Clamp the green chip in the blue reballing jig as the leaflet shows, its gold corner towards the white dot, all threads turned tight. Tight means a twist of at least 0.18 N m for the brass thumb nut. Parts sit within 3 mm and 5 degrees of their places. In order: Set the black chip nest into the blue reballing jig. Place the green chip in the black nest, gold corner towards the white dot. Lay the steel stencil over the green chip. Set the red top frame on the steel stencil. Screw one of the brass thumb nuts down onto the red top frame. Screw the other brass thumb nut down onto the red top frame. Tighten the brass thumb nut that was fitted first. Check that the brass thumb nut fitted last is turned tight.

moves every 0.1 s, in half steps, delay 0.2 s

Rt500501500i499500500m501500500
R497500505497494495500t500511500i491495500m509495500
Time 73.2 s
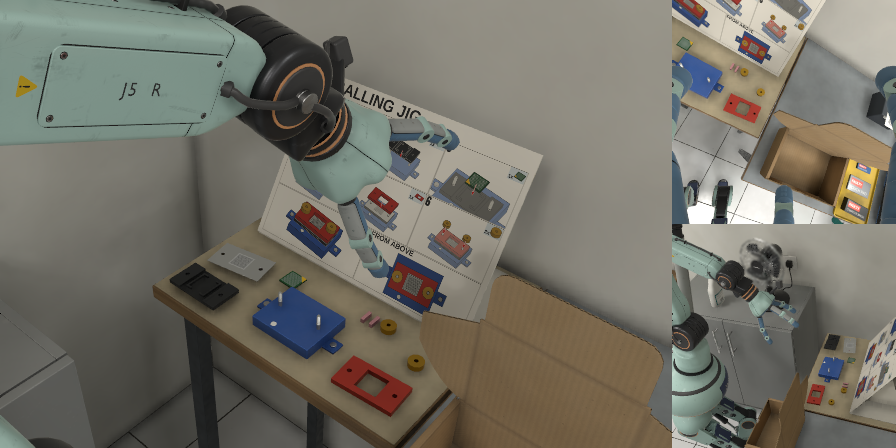C536 R516600410539573556580504440142t500418647i571541647m429541647e437533310

R491500513490482490500t500510503i487492504m513492504
R483500523482468480500t500503499i497498499m503498499
R475498532475454470500t500500499i499499499m501499499
R470500539472444466500
R470500539470444465500t500503500
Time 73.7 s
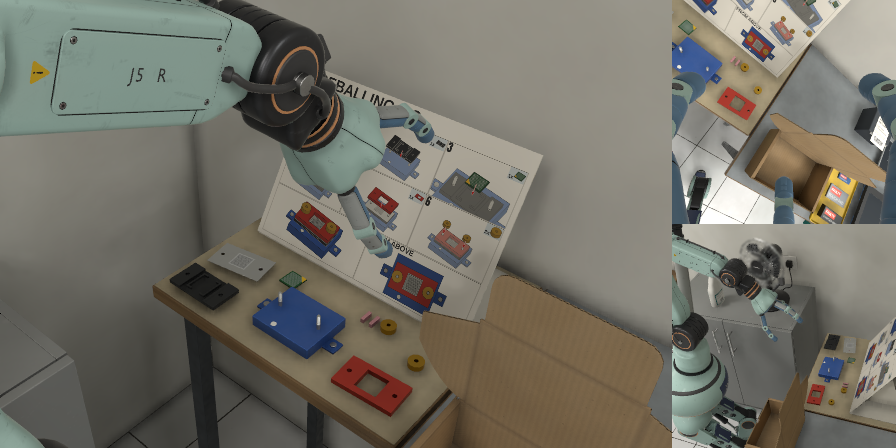C536 R512600415537575555591484461129t500426647i562536648m438536648e441532310

R467500542469440461500t500512502i484491502m516491502
R464500548468436455500t500526502i467481500m533481500
R461500549469434453500t500505501i493496501m507496501
R461500549469432453500t500489498i515509498m485509498
R461500549469432451500
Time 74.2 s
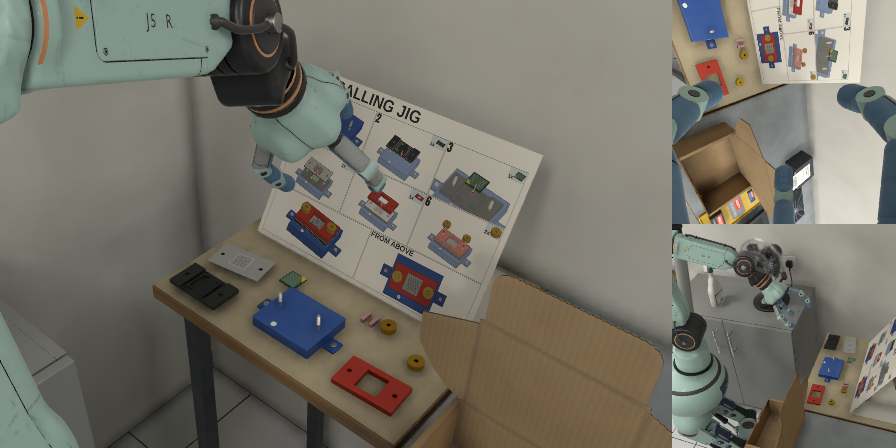C536 R502600427536576554580445525083t500445649i540523649m460523649e451531313

R462500547469434451500
R461500549470436449500
R461500549474436450500
R462504547472438447500
R462506547472440445500
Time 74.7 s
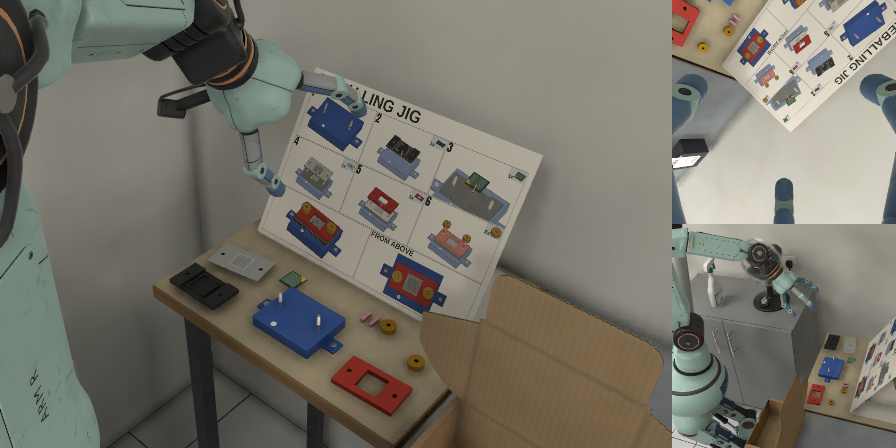C536 R492600440538574555514436576126t500429647i561536647m439536647e459530322

R461508549472442445500
R461510549472442445500
R461520549472442445500
R460534547469444443500
R460544547467444442500
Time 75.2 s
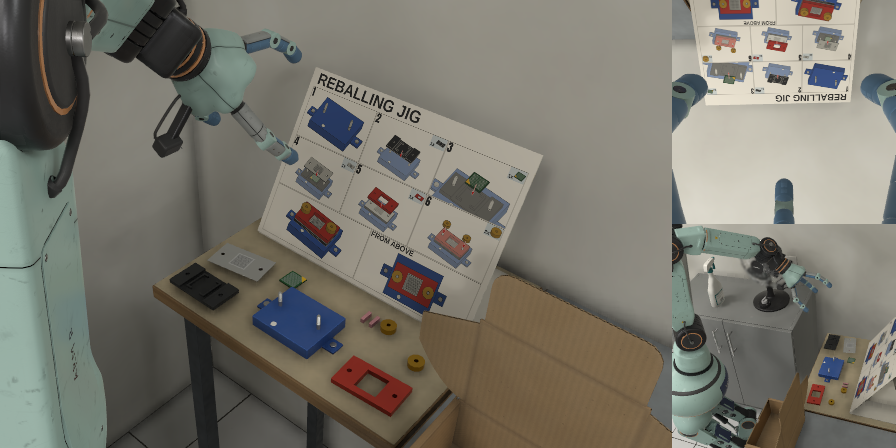C536 R481603454544567559442471576126t500429647i562536647m438536647e461530335

R461546549467444442500
R462550547469446441500
R462556547469448441500
R460560547467448440500
R462562547467448440500
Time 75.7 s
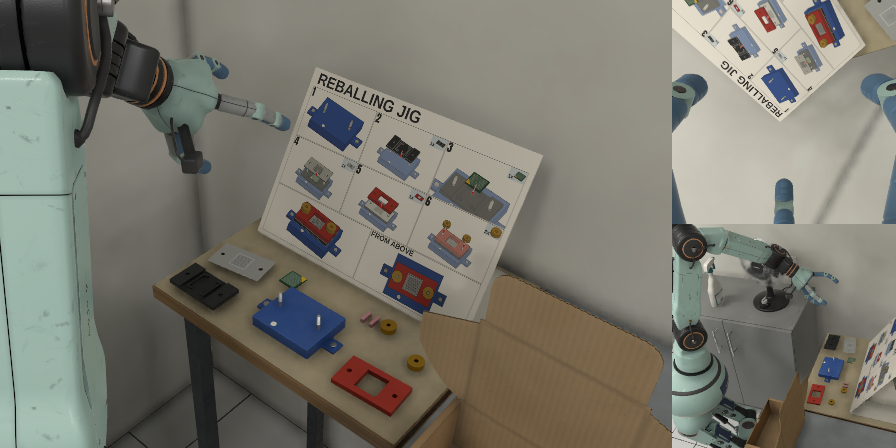C536 R470616467548560564413534534126t500429647i562536647m438536647e458534354

R464560544472452445500
R468560538477458452500
R473560533478462457500
R475562534478464457500
R478576528479470465500
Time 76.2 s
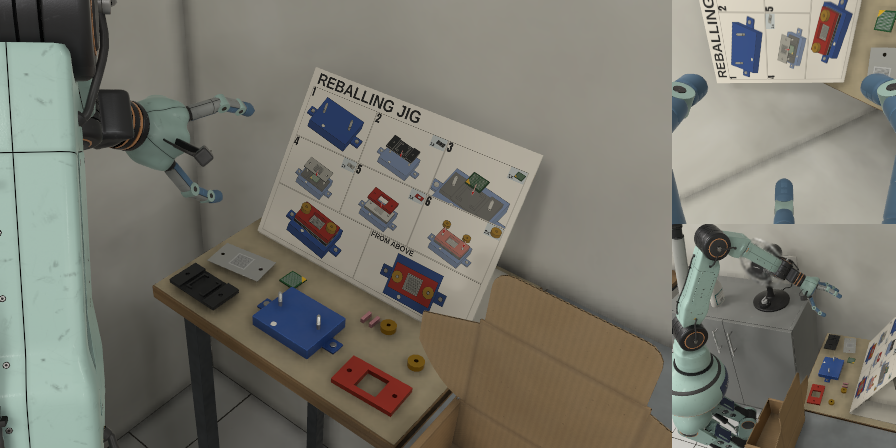C536 R460633479548553570438577484126t500429647i562536647m438536647e452542373

R484598519478480477500
R494614511479490485500
R499618504481496492500
R500610500484500497500
R500600500486500497500
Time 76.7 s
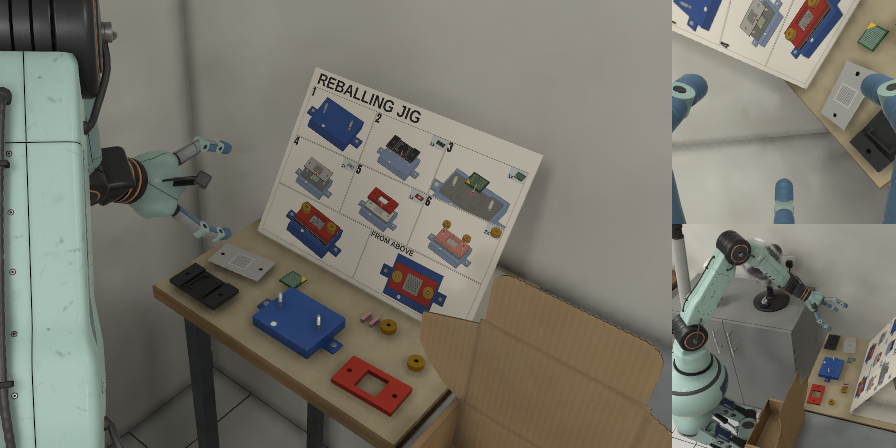C536 R457660483548557567460582459126t500429647i562536647m438536647e446556391

R500576500490500498500
R500544500494500499500
R500518500
hold
hold
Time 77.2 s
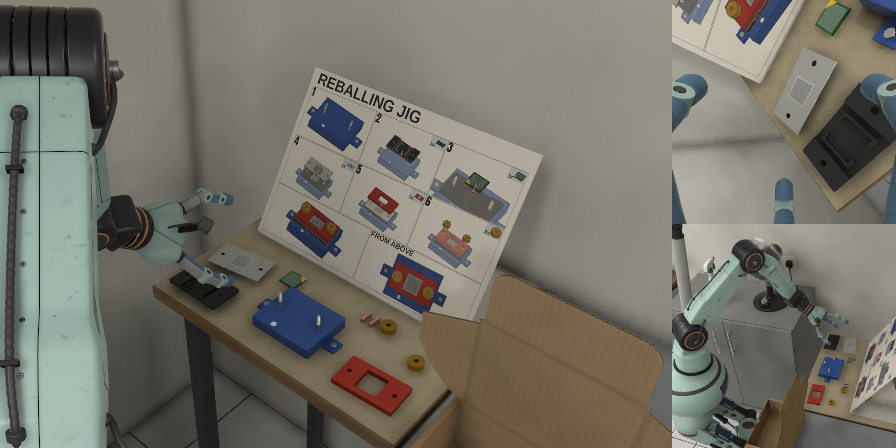C536 R457678483550561562462579453126t500429647i562536647m438536647e443567400

R500500500
R500508498
R501518494
R501522494498502500500
R499522494
R499520496
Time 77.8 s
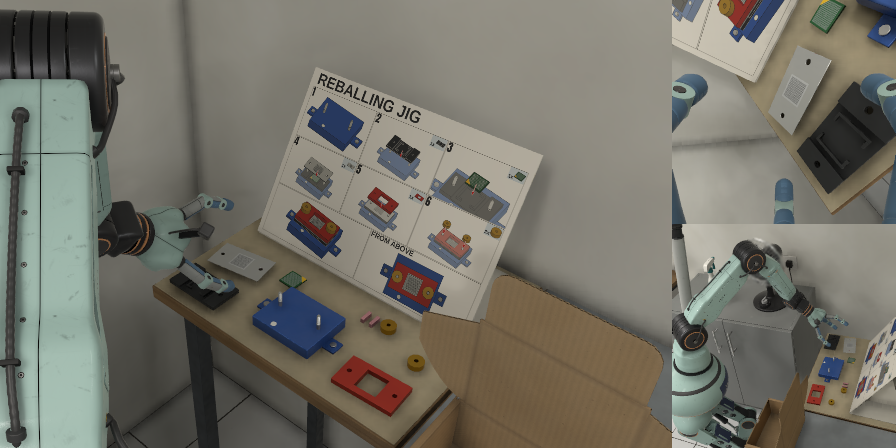C536 R457681482550561562462579453126t500429647i562536647m438536647e443569401

R500520498
R500520500
R500518500
R500512500
R500508500
